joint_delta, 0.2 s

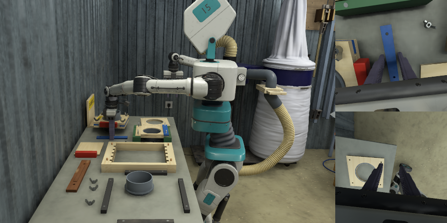R joints 131 95 -116 124 -84 104 -72, 309 -420 168, 0 0 -100, -98 -22 0, 47. L joints 88 2 -109 49 -78 74 -120, 576 37 13, 0 0 -100, -25 97 0, 39. Torso joints 361. Base. Camera 47 1546 608, 14 -95 -27, -99 -16 4

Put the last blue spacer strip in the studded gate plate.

L500500500500500500500461 B500500500
